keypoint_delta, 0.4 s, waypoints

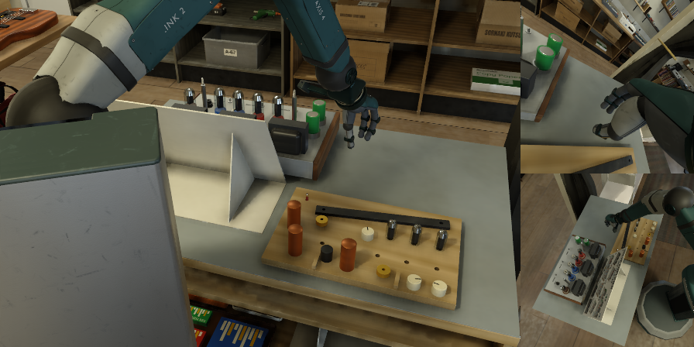R 201 608 965, 1 100 1, 72 -1 70, 34, tips 15 22 125, 24 71 126, 6 71 125. Base. Camera 767, -2 59 81, 100 3 0

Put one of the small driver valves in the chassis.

R548527340490500511506500489t500500500i500500500m500500500 B500500500
